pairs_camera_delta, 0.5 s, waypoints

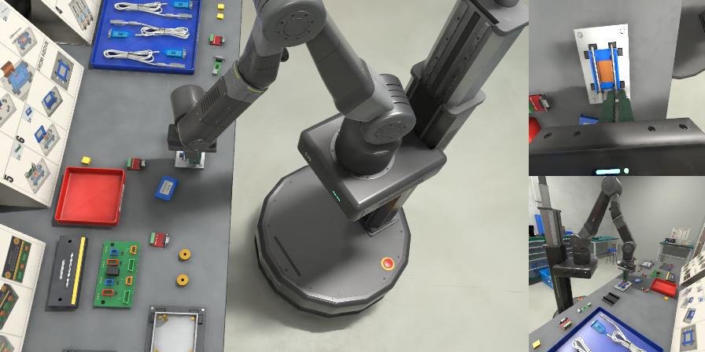R -173 -43 1291, -7 46 89, 100 5 6, 5. Base. Camera 1162, 7 -46 -88

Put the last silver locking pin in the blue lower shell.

position x=+0 y=+0 z=+1 rotation rx=-0.3 ry=+0.0 rz=-0.1 grip=+15 | base forward=+0 left=+0 turn_left=+0.0
